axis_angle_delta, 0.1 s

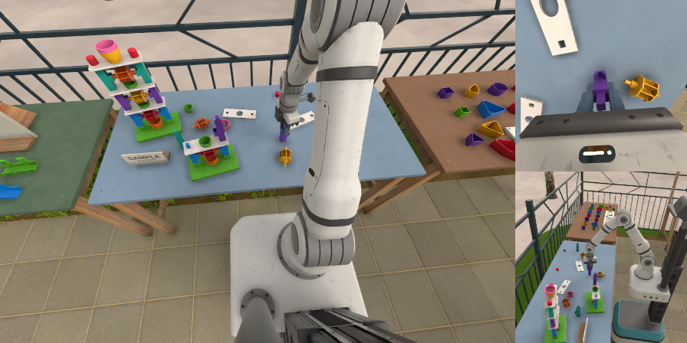R 530 -9 77, 0 0 -100, -95 -30 0, 23. Base. Camera -10 145 703, 49 -4 -87, -8 -100 0

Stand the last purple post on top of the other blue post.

position: 0.5 1.5 3.5; rotation: -0.03 -1.00 0.06 0.1; gripper: 1.4
base: 0.0 0.0 0.0
